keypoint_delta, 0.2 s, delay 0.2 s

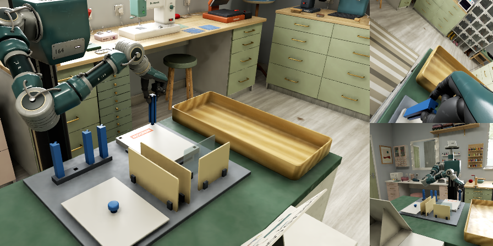R -100 512 1129, 1 100 -2, 69 1 72, 7, tips 16 30 124, 16 60 126, 7 45 63, -10 43 56, -22 42 51. Base. Camera 650, 1 47 88, 100 -3 0

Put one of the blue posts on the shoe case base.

R500510500504501505495501495t501512496i502487496r500500500l500500500
